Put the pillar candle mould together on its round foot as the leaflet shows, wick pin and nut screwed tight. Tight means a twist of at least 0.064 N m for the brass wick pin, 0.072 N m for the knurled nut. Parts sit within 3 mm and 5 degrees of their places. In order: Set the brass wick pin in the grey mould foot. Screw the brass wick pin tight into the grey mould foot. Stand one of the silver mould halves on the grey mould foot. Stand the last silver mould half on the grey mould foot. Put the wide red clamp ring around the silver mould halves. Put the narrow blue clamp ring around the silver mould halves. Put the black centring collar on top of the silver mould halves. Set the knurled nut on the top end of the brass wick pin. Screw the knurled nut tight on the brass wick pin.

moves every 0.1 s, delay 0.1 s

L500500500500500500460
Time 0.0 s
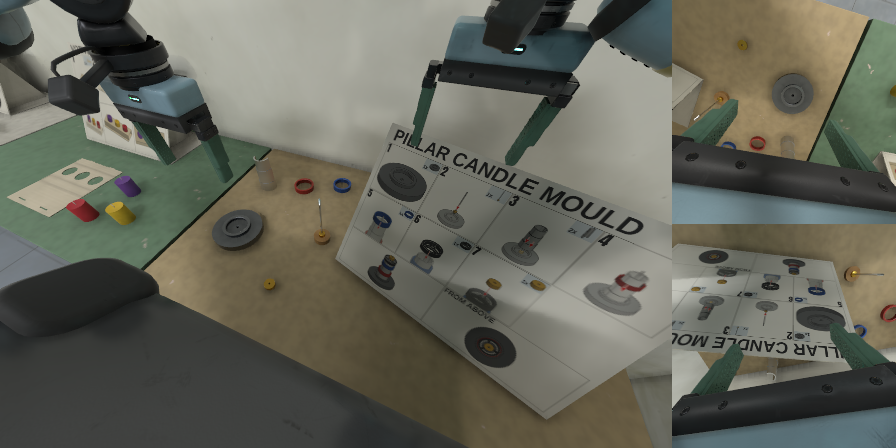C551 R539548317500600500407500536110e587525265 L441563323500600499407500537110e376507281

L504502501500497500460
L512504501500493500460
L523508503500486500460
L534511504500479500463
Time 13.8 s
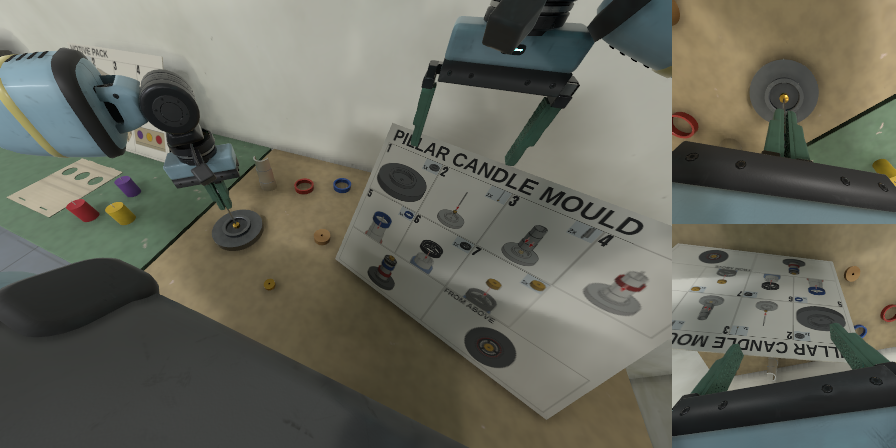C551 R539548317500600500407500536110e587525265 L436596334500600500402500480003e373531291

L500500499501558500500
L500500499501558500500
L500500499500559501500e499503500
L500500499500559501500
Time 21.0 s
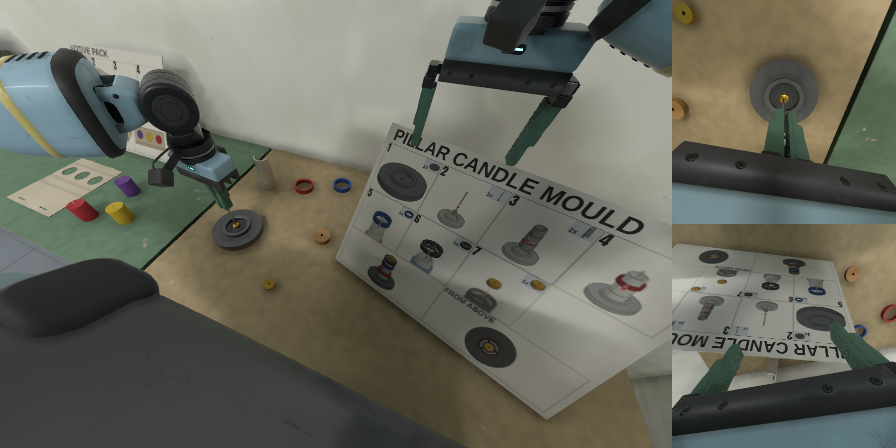C551 R539548317500600500407500536110e587525265 L436596334500600500415500553003e373532291

L500501500501559501500
L500501500501558501500
L500501500500558500500
L500501500500559501500e499503500
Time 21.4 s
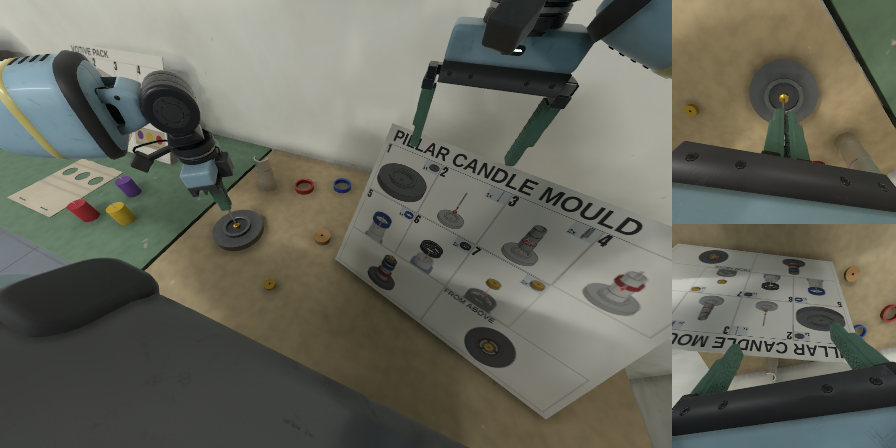C551 R539548317500600500407500536110e587525265 L436597335500600500487500599003e373533292

L500501499501559501500
L500501499501559500500
L500501500501559500500
L500501500501558501500
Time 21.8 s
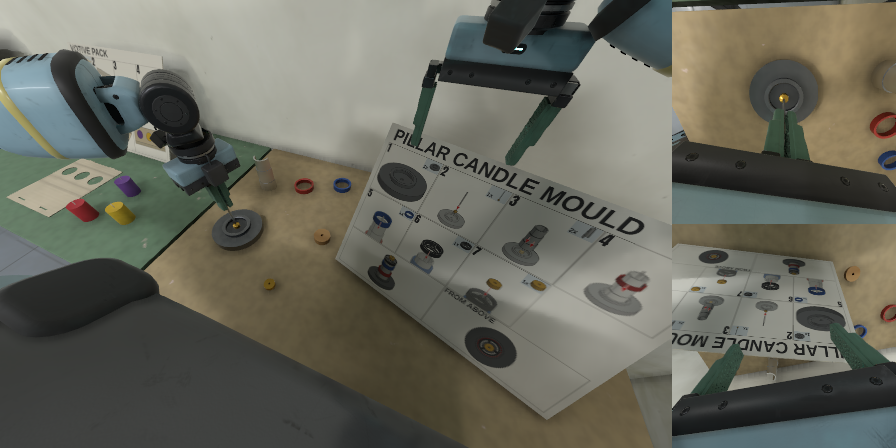C551 R539548317500600500407500536110e587525265 L436596334500600499568500573003e372533291

L500501500501558500500e500502500
L500501499501559500500
L500501499501559500500
L500501499500557500500e499504500
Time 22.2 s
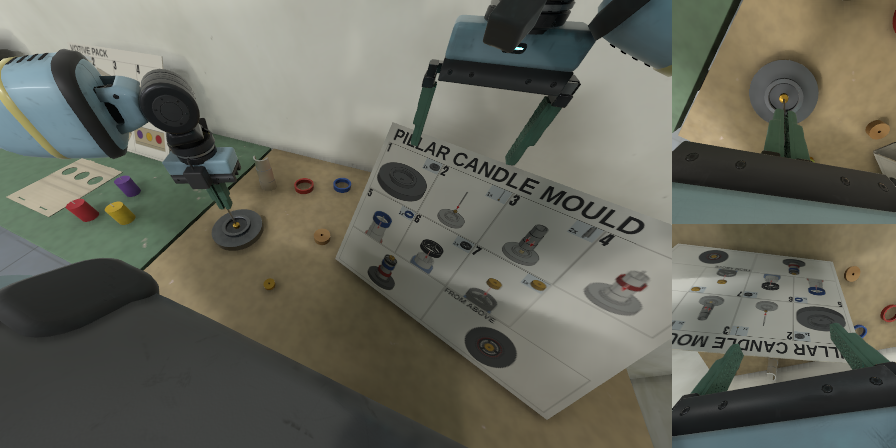C551 R539547317500600500407500536110e587525265 L436596334500600500600500494003e372533292

L500501499500549500500
L500501499500539500500
L500501499500522500500
L500501499500508500500
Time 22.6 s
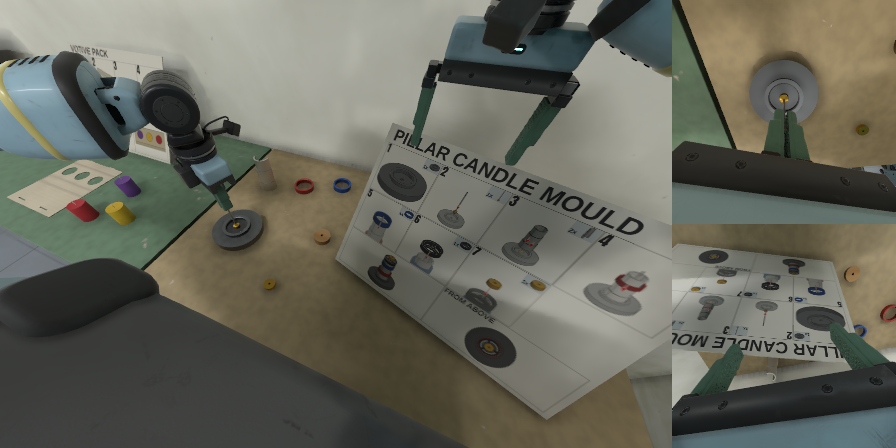C551 R539548317500600500407500536110e587525265 L436596335500600500570500429003e372534292

hold
hold
L500501499500499500515
L500501499500499500509
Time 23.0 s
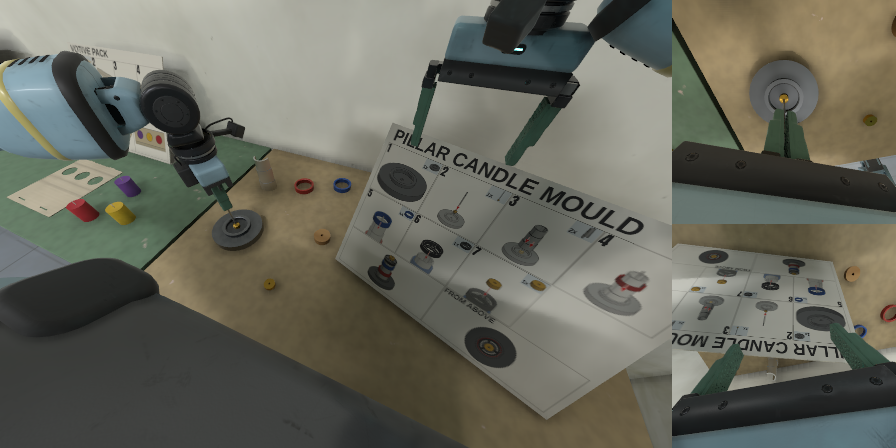C551 R539548317500600500407500536110e587525265 L436596335500600500565500424003e372534292

L500500500
hold
L500499501501497500500
L500500500501483500500
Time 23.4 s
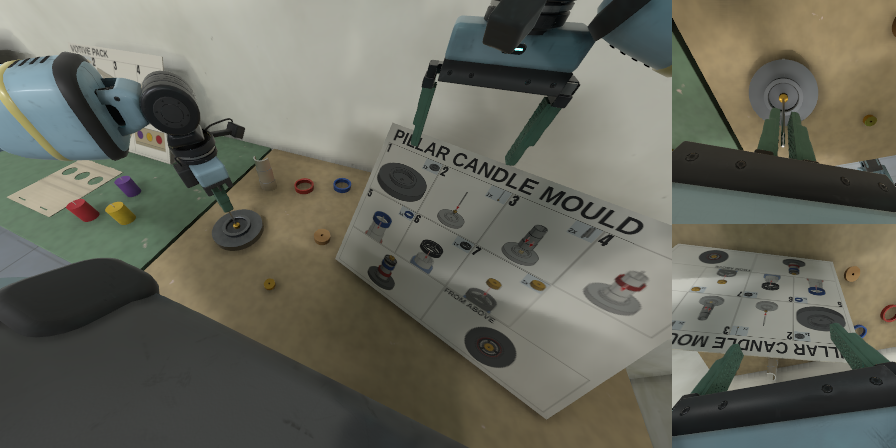C551 R539548317500600500407500536110e587525265 L436597334500600499565500424012e372534292

L500500500500466500500
L500500500500453499500
L500500500500445499500e500501500
L499500500500442500500
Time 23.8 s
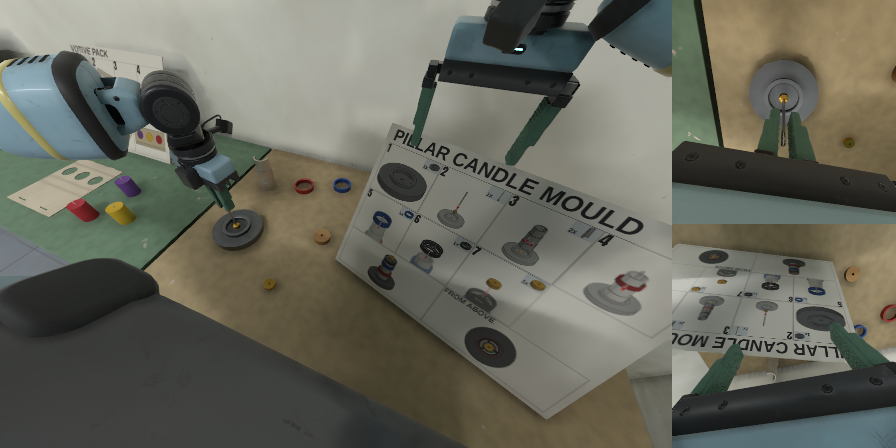C551 R539548317500600500407500536110e587525265 L436596334500600500592500460012e372533291

L499500500499441500500
L500500500500441499500
L500500500500441499500e500502500
L500500500500442500500
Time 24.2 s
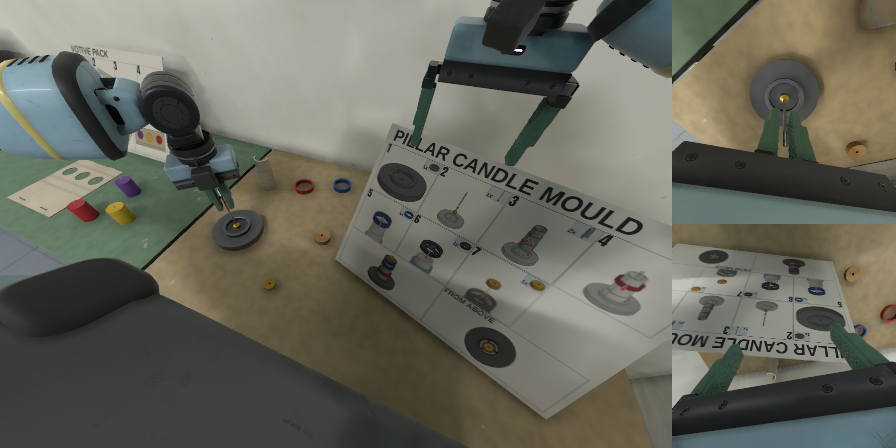C551 R539548317500600500407500536110e587525265 L436597334500600500589500545012e372533291

L500500500500442500500
L501500500500441500500
L500500500500441499500
L500500500500441499500e500501500
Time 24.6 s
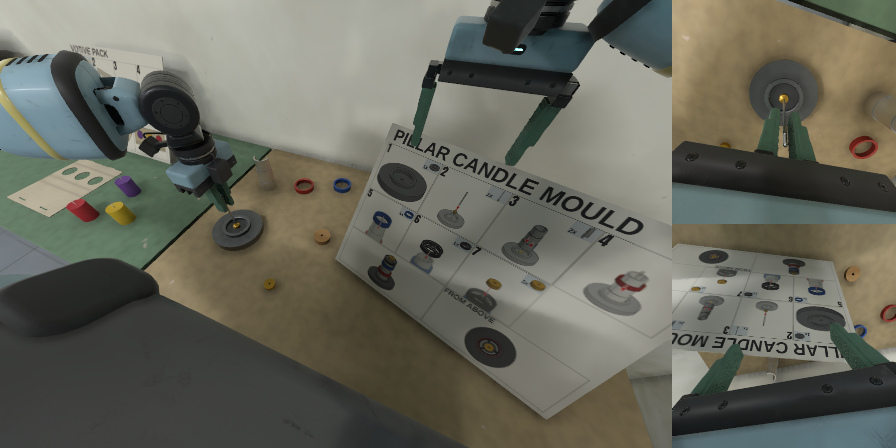C551 R539548317500600500407500536110e587525265 L436597334500600500522500598012e372533292

L500500500500441499500
L500500500499441499500
L500500500499442499500e500500500
L500500500500442500500
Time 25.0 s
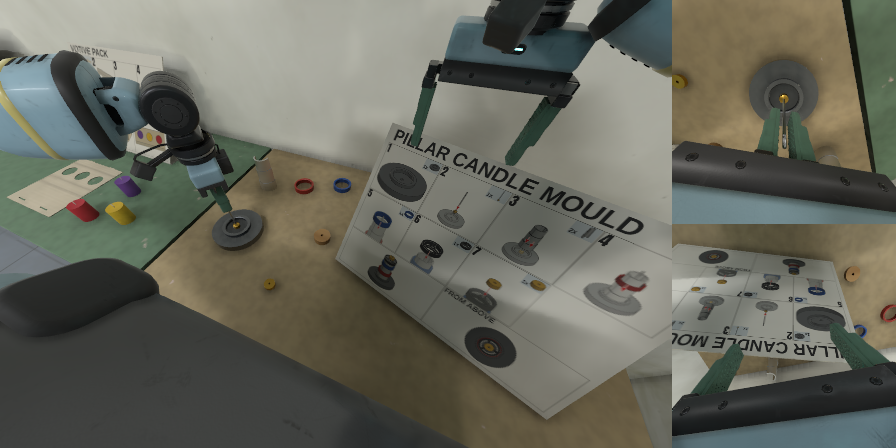C551 R539548317500600500407500536110e587525265 L436597334500600500439500579012e372532291

L500500500500441500500
L501499500500441499500
L500500500500442499500e500501500
L500500500500442500500
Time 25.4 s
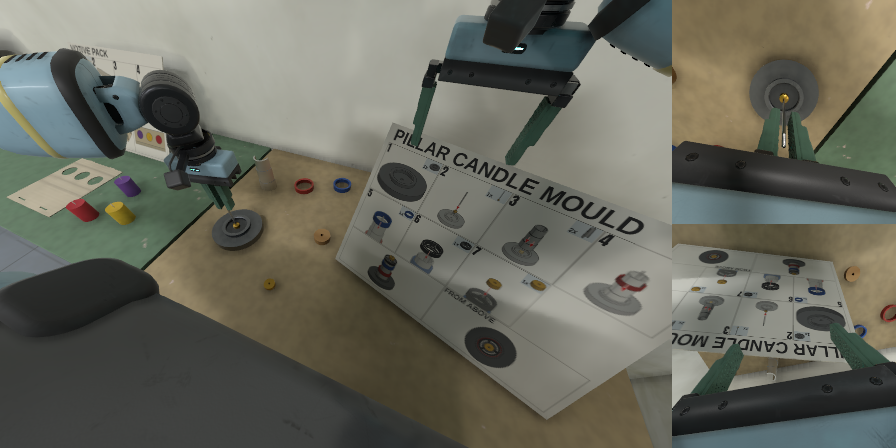C551 R539548317500600500407500536110e587525265 L436596334500600500400500503012e373531291

L500501500500441500500
L500500500500441499500e500501500
L500500500500441499500
L499500500500441499500
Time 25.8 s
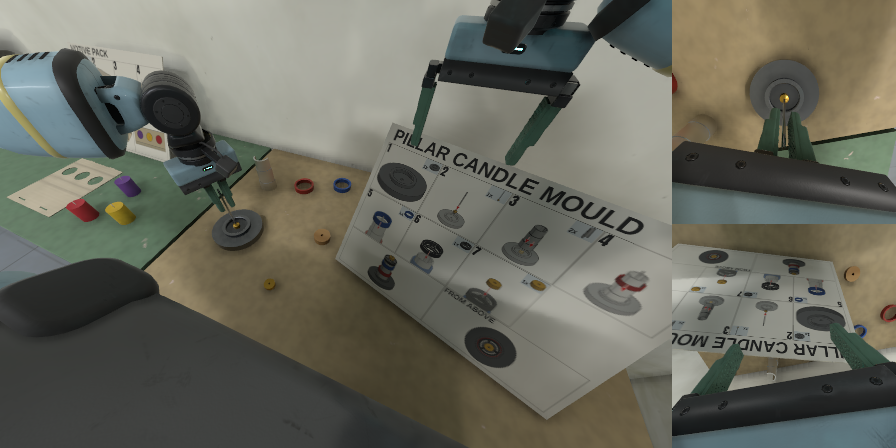C551 R539548317500600500407500536110e587525265 L436596334500600500434500425012e373532291

L500500500500443500500
L500500500500451500500
L500500500500461500488e499503500
L500500500500478499500
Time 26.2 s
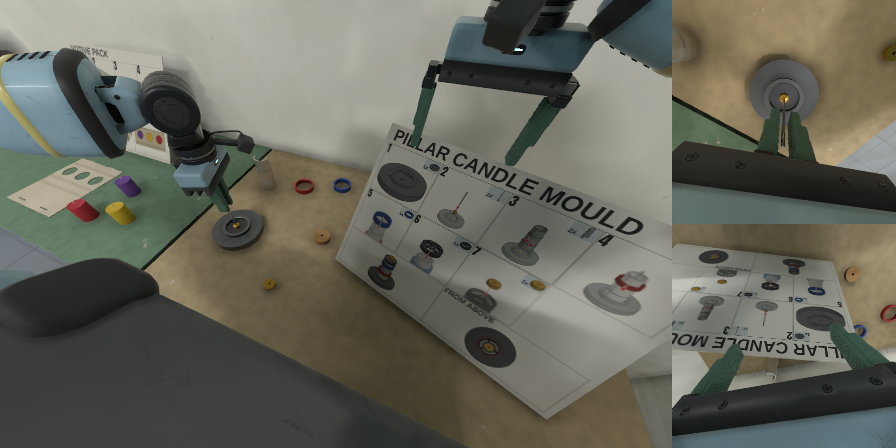C551 R539548317500600500407500536110e587525265 L436597334500600500510500400012e373531292

hold
L500500500500499500500
L500500500500503500500
L500500500501517500500
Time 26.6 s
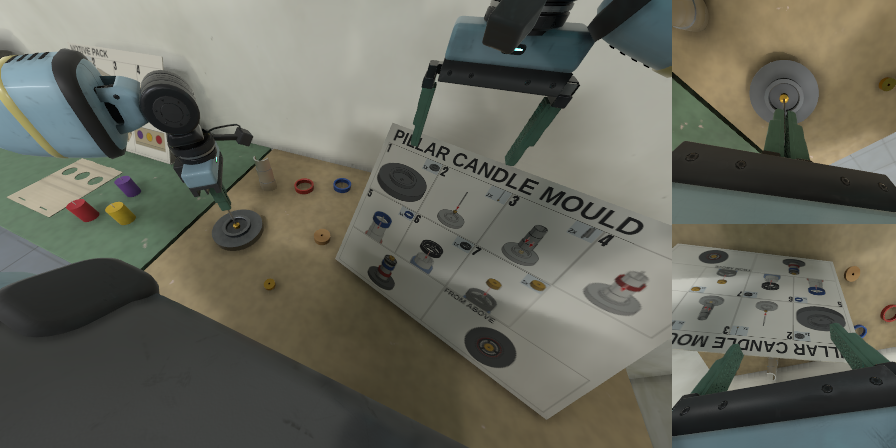C551 R539548317500600500407500536110e587525265 L436596335500600499530499404003e373532292

L500500500501534500500
L500500500501547500500
L500501500501555501500
L500501500501558501500
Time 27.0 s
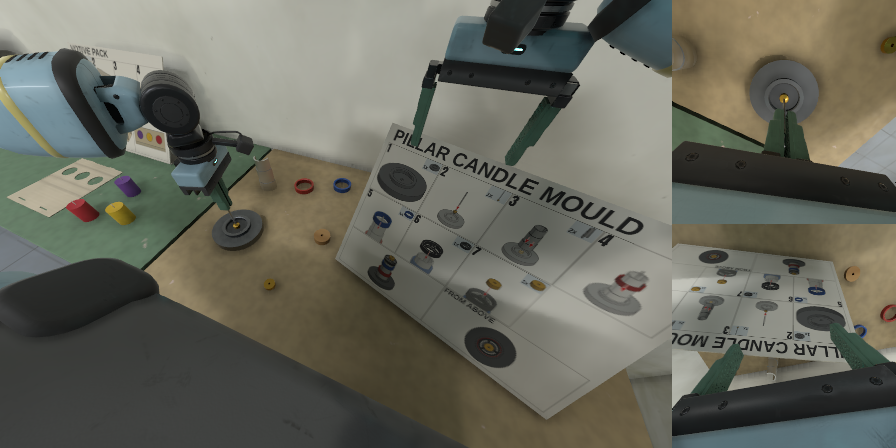C551 R539548317500600500407500536110e587525265 L436596335500600500485500401003e373531291

L500501500501559500500e498504499
L500501500501559500500
L500501500501558500500
L500501500501558500500
